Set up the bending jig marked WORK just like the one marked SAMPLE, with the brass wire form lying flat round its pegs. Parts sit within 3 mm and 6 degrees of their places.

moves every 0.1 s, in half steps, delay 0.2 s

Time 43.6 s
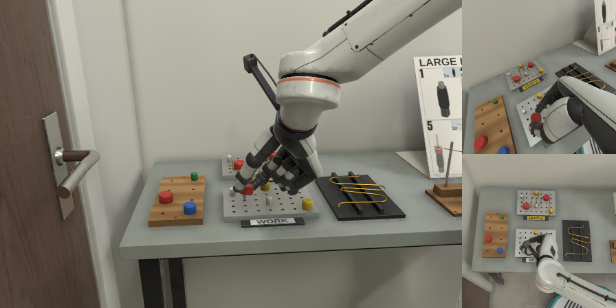C520 R509581427440577522564530571013t521541677i522587678m510564589r486560580l469559572e600468339

hold
hold
hold
R500504500
R501508502
R501506502
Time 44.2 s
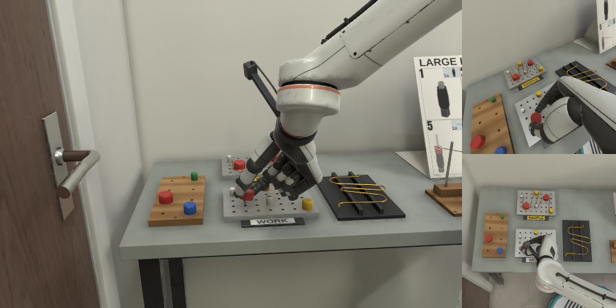C520 R509583427441577522565529570013t521541677i522587678m510564589r486560580l469559572e599468340

R502502501
R504502501
R505502504502500499500
R502500501509500492500
R497500495515500486500
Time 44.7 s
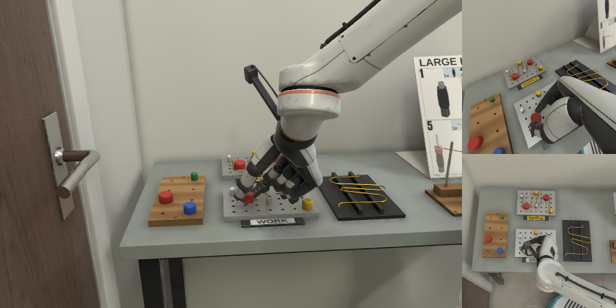C520 R509584428441577523565529571013t522541677i522587678m510564589r486560580l469559572e598468340

R492502491517502484500
R490504491520502483500
R490504491520500481500
R492504491520500483500
R495502494513500491500
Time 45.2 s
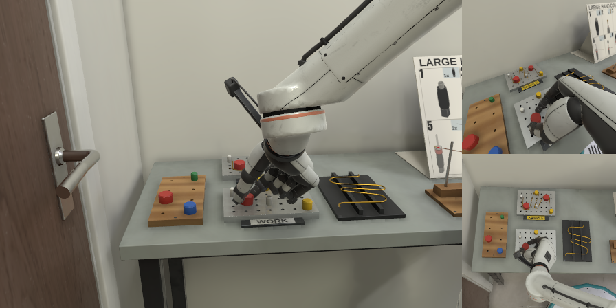C520 R508585426453581535568507573013t522541677i522587678m510564589r486560580l469559572e591469343

R498500499505500497500
R502500501
hold
hold
hold
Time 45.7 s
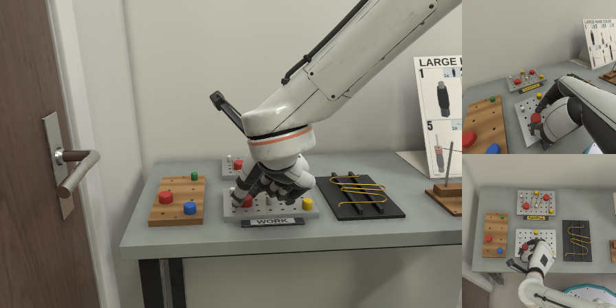C520 R507585426457581540568500574013t522541677i522587678m510564589r486560580l469559572e588469344

R500502500t500504499i500496499
R500504500t500499500i500499500
Ri500501500
Rt500499500i500502500
R502498501t500498500i500503500
R502490501t500497500i499503500
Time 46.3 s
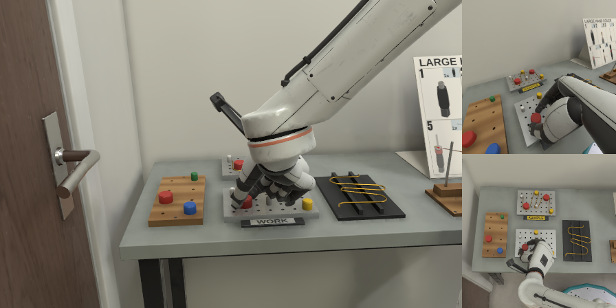C520 R507586426457581540568500574016t521539677i522588678m510564589r486560580l469559572e588469344

R500470500t500492500i499510500m500499506r500500504l501497503
R491452501t500491500i499512500r500498505l501496505
R460452507t500495500i500509500m499499510r500496506l501497508
R424466515500498500500t500499500m499500506r500498507
R402484518500496500500m499502505r500499506l501499504
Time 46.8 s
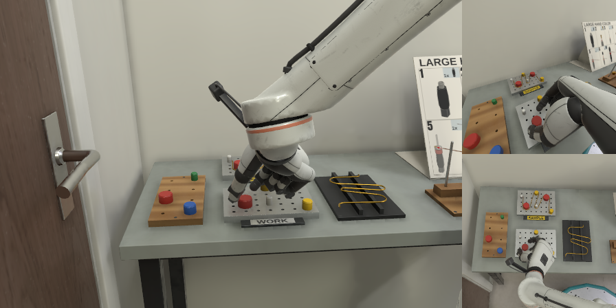C520 R506578426457581540568500574030t521530677i521600678m510563595r486559584l469556576e590469343

R394494520500496500500m500500503r500501505l501500503
R394498520500496500500m500500503r500500503
R399502517501496502500m500500503r500500503l500500502
R414510515501496502500m500500503l500500502
R436518512
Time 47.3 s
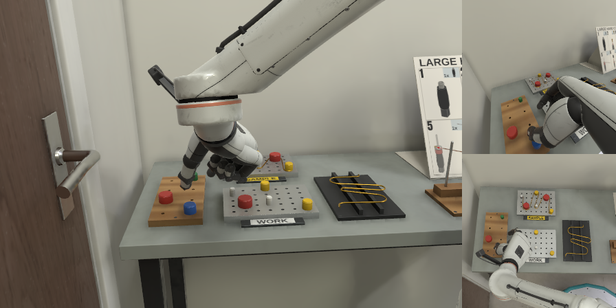C520 R478575431457582538566500575031t521530677i521602679m509562602r486557592l470555583e569475350

R465524506
R487524502m500500501
R500516500
hold
hold
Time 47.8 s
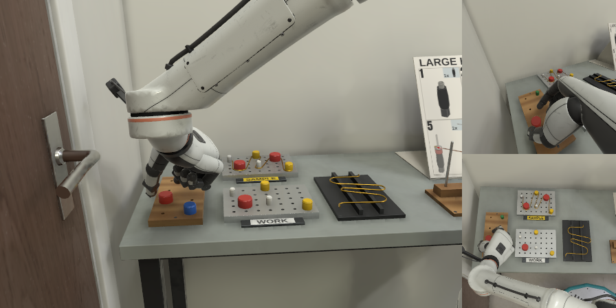C520 R466581434456581538565499576031t521530677i521602679m509562605r486557594l470555585e560480352

hold
hold
R503504503t500505500i500493500
R505512506
R503516503t500505500i500493500
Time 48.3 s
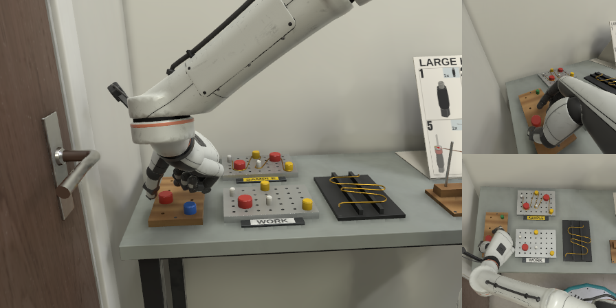C520 R466582434455581538565500576029t521531677i521601679m509562605r486557594l470555585e560480352

R502514501t500504500i500493499
R502510501t500504500i500493500
R502508501t500504500i500494500
Rt500505500i500494500
Rt500505500i501493500
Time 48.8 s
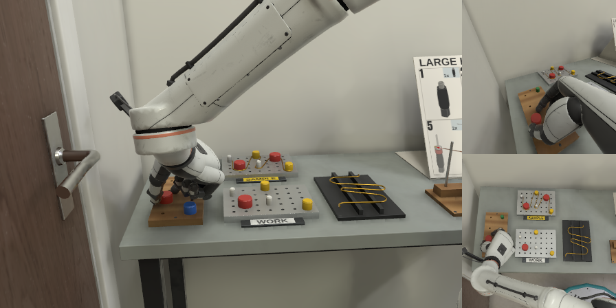C520 R466586434455581538565500576016t521539677i522590679m509562605r486557594l470555585e558481353

Rt500501499i500497499
Rt500505499i501494498m500500498r500500498l500501498
Rt500508498i501492497m500499495r500500496l501500496
Rt500509498i501493498r500500496l501501496
Rt500510498i501492498m500500495r500500496l501501496
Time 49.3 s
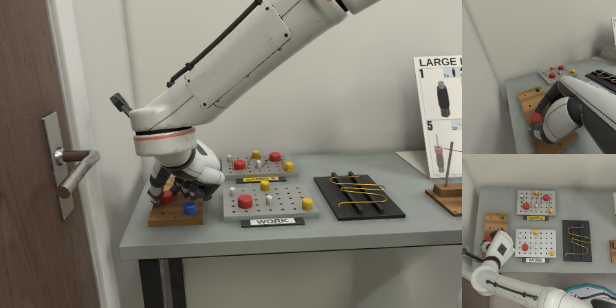C520 R466586434455581538565500576013t522539677i522586678m509562603r486557592l470556583e558481353

Rt500509498m500500495r500500496l501501496
R502494499r500500496
R504488499m500500496r500501496l500501497
R502482501m500500496r499501496l500501497
R502478501
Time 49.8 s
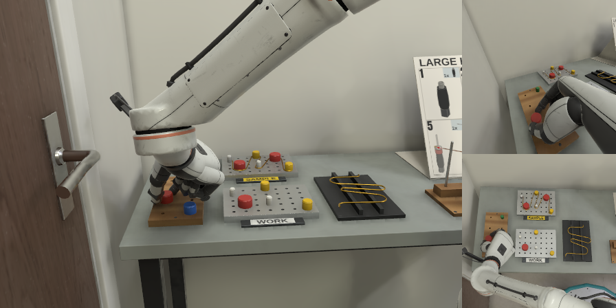C520 R466585434455581538565500576013t521540677i522586678m509562596r486557585l470557577e559480353

R504466499t501508498i501493498m500500496r499501497l500501497
R513454500499500502500t500505499i500496499m500501498r500502498l500501499
R541460504496504505500m500501501r500502500l500500501
R573476508494510506500m500500503r500501503l501499503
R591490509493514508500m500500504r500500503
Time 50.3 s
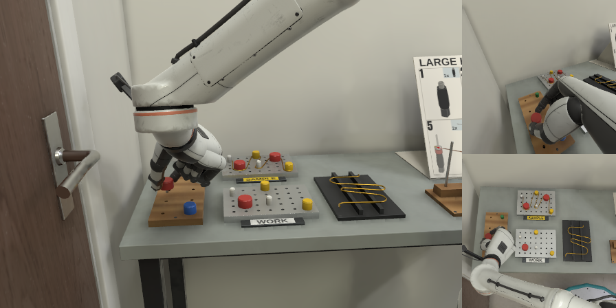C520 R470576434455581538566502575014t521540677i522587678m509563592r486559582l469558574e565477351

R600496508491514510500
R600500508491514510500
R602498508491516510500t501507499i501494499m499500500
R602498508491516508500i501493498m500500498r500500499l500500499
R603498506491516508500t501508499i501492498m500500497r499501498l500501498
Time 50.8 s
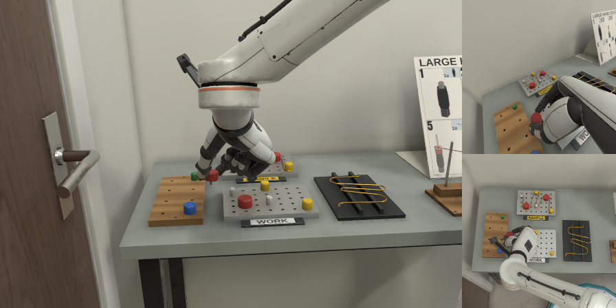C520 R496575437451579538574514566013t521540677i522587679m509563596r486559585l470558577e584470347

R601500506491516508500i501491497m500501497r499501497
R600500508491516508500t500509498m500501497r500501497l500501498
R596500508491516508500m500501497r500501497l500501498
R584502507492514506500
R563516505495510503500
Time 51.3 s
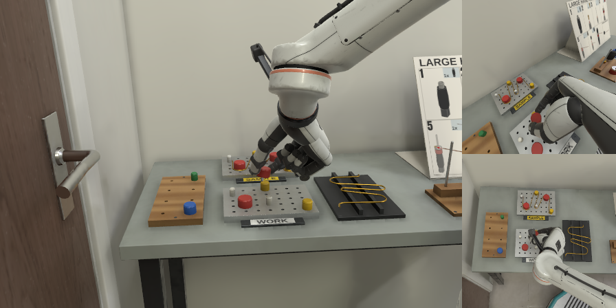C520 R523575438449577538580526553014t521540677i522586678m509564591r486560581l469559574e601468339

R537530503498506501500
R516534501
R506526500
R500512500
hold
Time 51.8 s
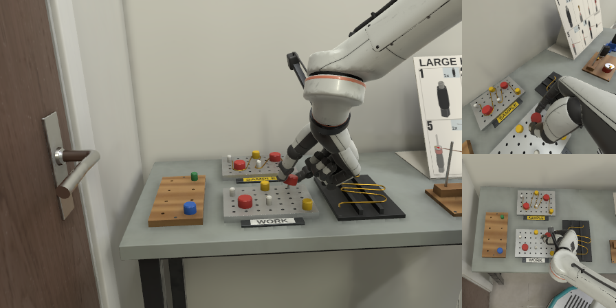C520 R532582439449577539582530549014t521540677i522586678m510564590r486560580l469559573e603468337

hold
hold
hold
R500504500
R499508502
R501508502
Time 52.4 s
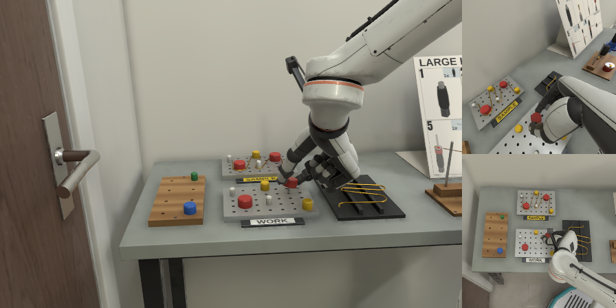C520 R532583439450577539582529549014t521540677i522586678m510564590r486560580l469559573e602468338

R502504501
R506502502
R506502502501500498500
R501502498505500491500
R495500496510500482500t501508498i501494499
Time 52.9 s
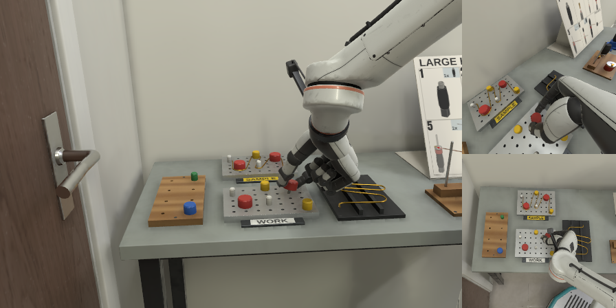C520 R533584440450577539582529549014t522540677i522586678m510564590r486560580l469559573e601468338

R491502495513500479500t500509498i501493499
R490504493513500477500i501493498m500500499
R490504493515500477500r500501499l501500499
R489504495515500479500
R492502498508500486500
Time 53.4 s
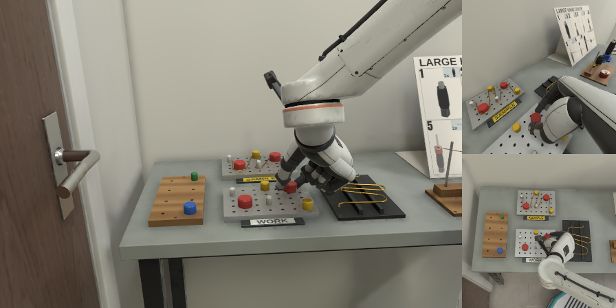C520 R531585438465581547586507551014t523540677i522586678m510564589r486561580l469559573e594469343

hold
Rt500508498i501493498
R502500499t500506499i501494499m500499502r500500501l500499501
Rm500499503r500499502l501499502
Rr500499503l501499503
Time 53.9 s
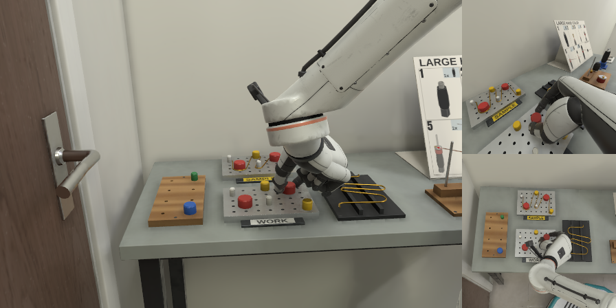C520 R531585438470581550586500551014t522540677i522587678m510564590r486561580l469559572e590469345

Rt499504499i500496499r500499501l501500502
R500502500t500501500i500499500m500500499r500500499l500500499
R502504501t500499500i500501500r500501498
Ri500501500
Rt501498500i500502500
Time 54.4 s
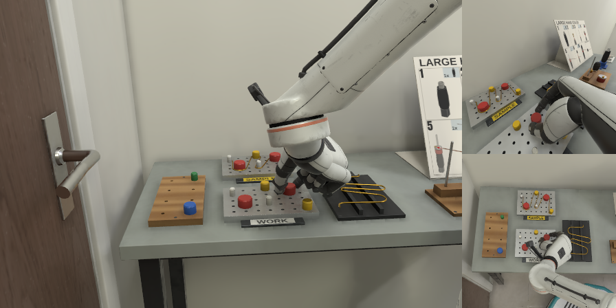C520 R531586438470581550586500551015t522539677i522588679m510563591r486560581l469558573e590469345

R500496500t500498500i499503500
R500490500t500495500i499507500m500500502r500499502l500500501
R500472500t500491499i500512499m500500503r500497504l500500504
R502454501i500511499m499499510r500496506l501499504
R502446499t500497500r500498508l501498507
R500448500i500502500m499500508l501498506
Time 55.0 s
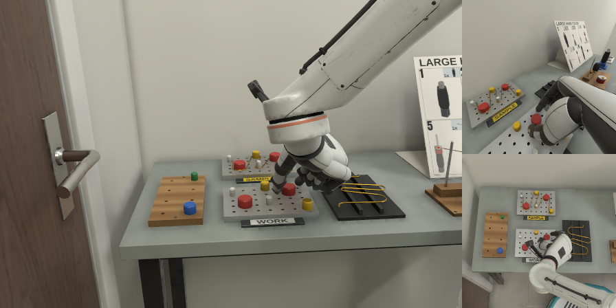C520 R531582438470581550586500551028t522532677i522598678m510563593r486558584l469558576e593469343

R500466500m500500503r499501505l500500504
Rm500500503r500500503l500500503
Rm500500503r500500503
hold
Rl501499501
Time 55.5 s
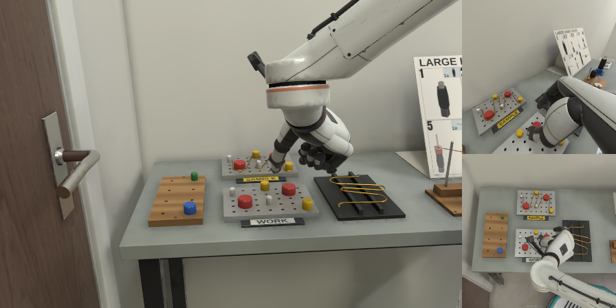C520 R531573438470581550586500551031t522530677i522603678m509562603r486557592l469556583e598468341

hold
Rt499499500i499502500
Rt499490502i499513502
Rt499475502i499524502
Rt500462499i500536499
Rt501470498i501531496
Rt501479496
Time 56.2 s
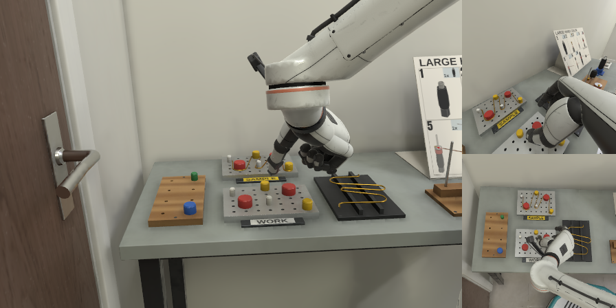C520 R531573438470581550586500551059t521512679i521623680m509562605r486557594l470555585e597468341

hold
hold
hold
hold
hold
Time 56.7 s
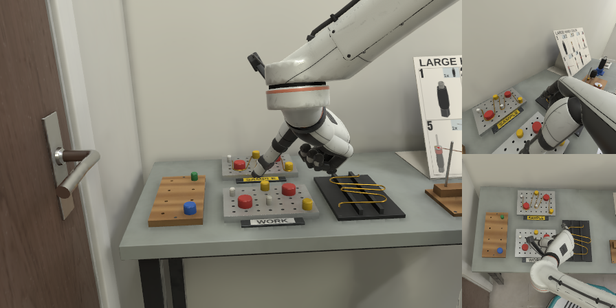C520 R531573438470581550586500551098t522484675i522645677m509562605r486557594l470555585e597468341

R508498500499496498500t500507502i500498501
R516498501497492495500t500513502i500492501
R518498501495490494500t500516501i500488500
R518498501494490494500t500511500i500489500
R520498502494492494500t499509499i499490499
R518498501495492494500t499511500i499488500
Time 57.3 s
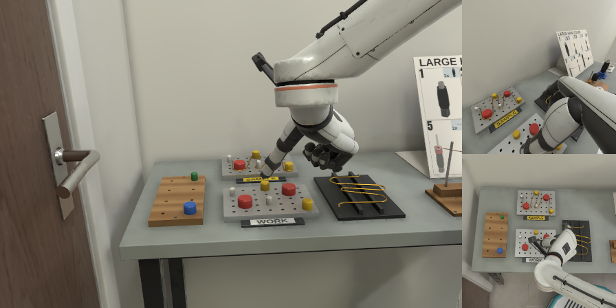C520 R534573438470584546583498556077t522499677i522634678m509562605r486557594l470555585e601468338

R518498501496490493500t500512500i500488500
R518498501496490493500t500512500i500487499
R518498501495492494500t500510499i500488492
R518498501495490494500t500509495i501488485
R518498501495490494500t500509488i502488481
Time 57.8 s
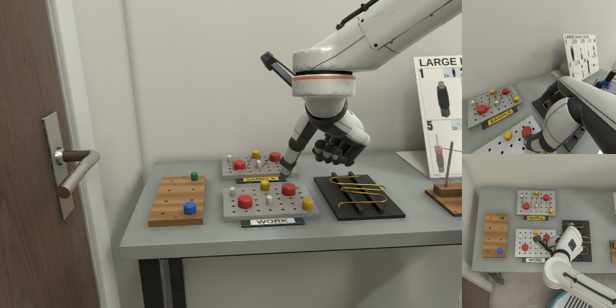C520 R539573438472588539577496564051t521516677i521614677m509562605r486557594l470555585e606468335

R518498501496492493500t501509483i501496491
R516498501494492492500t500504490i501497494
R518498501494490492500t501504490
R518498501495490494500t500501499i500500501
R518498501495490494500t501505497i501498499m500500497r500500497l500501498
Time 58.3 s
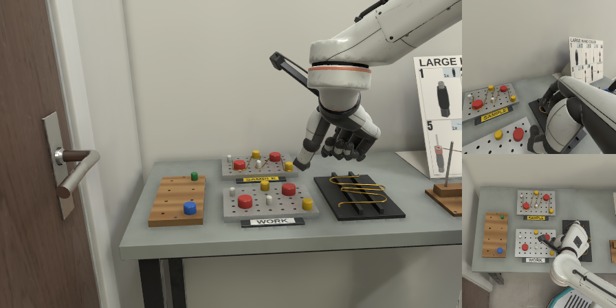C520 R544573438474591532571495571030t522529660i523600657m509562605r486557594l470555585e609469332

R518498501496490493500t501503497i500499499m500500501r499500500l500501500
R518498501496492493500t500501500i500499499m500500501
R516498501495492494500t500499498r500500502l500499501
R516498501495490494500t500499500i500499499r501500500
R518498501494490492500t501502499i501496498m500500497r500500497l501500497
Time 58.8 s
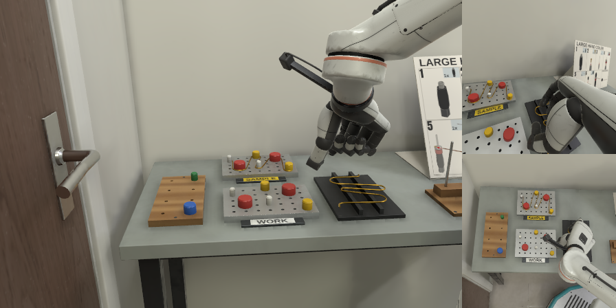C520 R549573438477594526563495577026t523533656i523599657m509562605r485557594l470556584e612469328

R518498501494490492500t500501499i500500499m500500501r499500500l501500500
R516498501495490494500i499502501m500500501r500500501
R516498501495492494500i499502501
R518498501496492493500
R516498501496490493500
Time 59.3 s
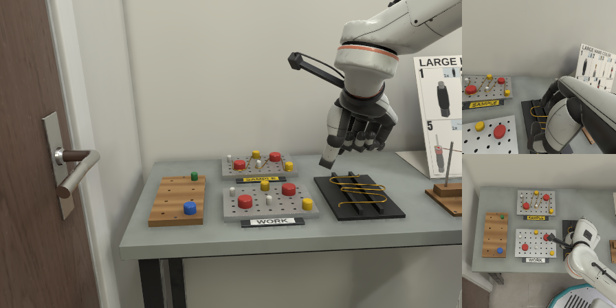C520 R554573438480596518555495583025t523534654i523599656m509562606r486557594l470555584e613470325

R518500501495490494500
R516500503495490494500
R516498501496490493500
R516498501496492493500
R516500501494492494500
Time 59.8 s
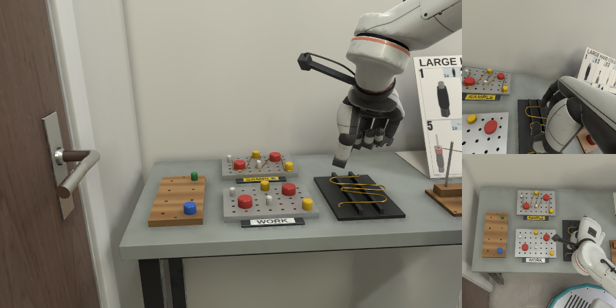C520 R558573438485598512546496589025t523534654i523599656m509562606r486557594l470555584e613470323

R514500502494490494500
R512500502496490493500
R510502501496490493500
R508502500495490494500
R508504500495492494500
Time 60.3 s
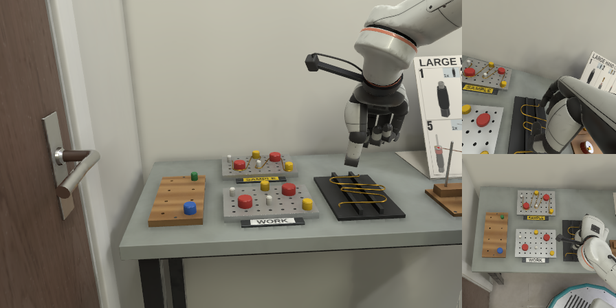C520 R562573438490599506538498593025t523534654i523599656m509562606r486557594l470555584e612470322

R512506502495492494500
R515512500497494495500
R515522500
R513532500
R508534500500500500500
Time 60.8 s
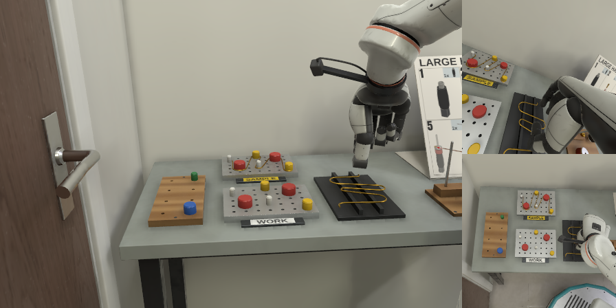C520 R566576438495600502531500595025t523534654i523599656m509562606r486557594l470555584e611470322

R504536499
R502536499
R500530500
R500518500
hold
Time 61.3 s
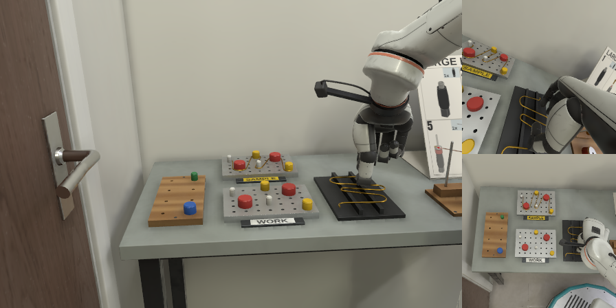C520 R567585438495600501531500595025t523534654i523599656m509562606r486557594l470555584e608469327

hold
hold
hold
R498506499
R496512499
R496514499
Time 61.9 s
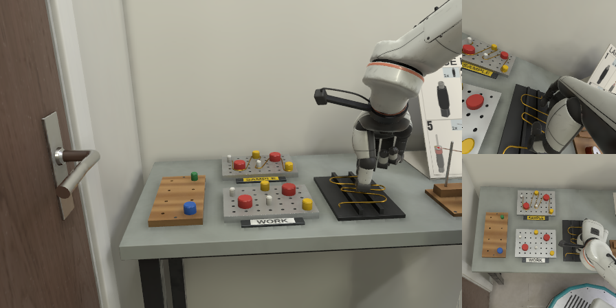C520 R567587438495600502531500595025t523534654i523599656m509562606r486557594l470555584e608469327

R498512499
R500508500
R500506500
hold
hold
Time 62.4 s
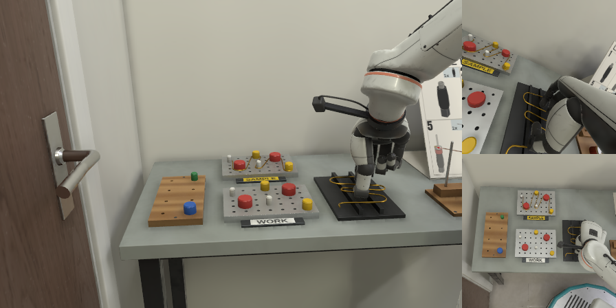C520 R567590438495600502531500595025t523534654i523599656m509562606r486557594l470555584e606469330

hold
Rt501506500i500495500
hold
Ri501495500
Rt500500499i500498499m500500499
Rt500502499i500497498m500500496r500501496l500501497
Rm500499495r500500496l501500496
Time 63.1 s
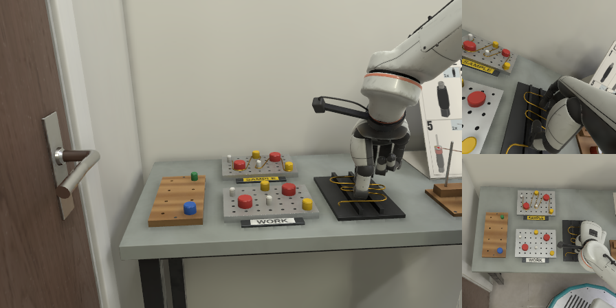C520 R567590438495600502531500595020t524538655i524596657m509562606r486557594l470555584e606469330

R500498500t501504499i501497499m500500495r500500496l501501496
R500494500m500500495r500500496l501501496
R500488500m500500496r500500496
R500484500m500500496r499501496l500501497
R496474499m500500496r499501496l500501497
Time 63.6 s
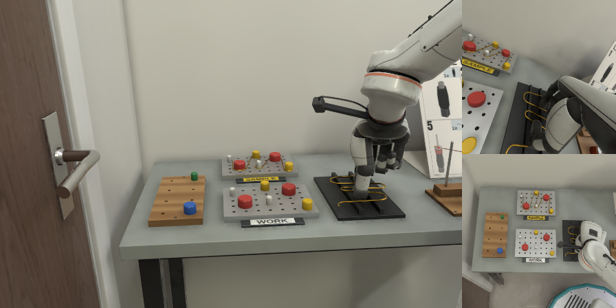C520 R567590438495600502531500595020t524538654i524596656m509562598r486557588l470557579e607469329

R490456499
R484454499500494500500m500501497r500501497l500501498
R477468499498484499500
R475486499498474499500
R475494499500468500500m500501499r500502499
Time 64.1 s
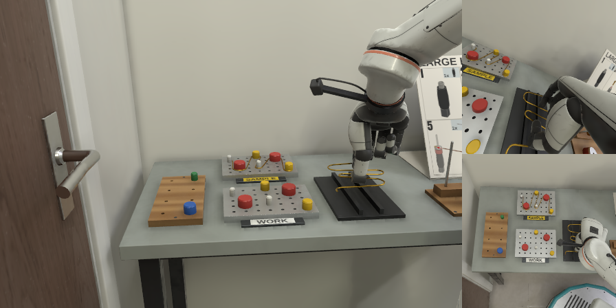C520 R564581438495600502528500596020t524538654i524596656m509562593r486558583l469558575e610469325

R473498498499466502500
R470498497499468502500
R465498498499466502500
R463500497499466502500
R463500497499468502500
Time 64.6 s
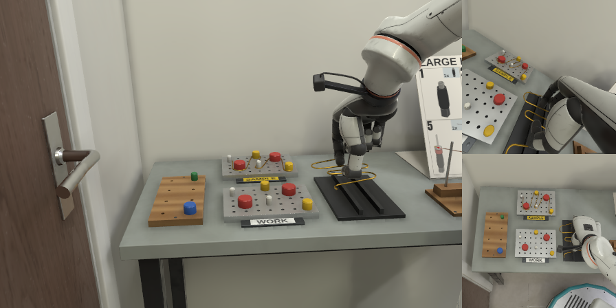C520 R556579437496600500498500600021t524538654i524596656m509564591r486560582l469559574e610470324

R465500498499468502500
R465500498501466502500
R463500497501466502500
R463500497499468502500
R463500499499468502500
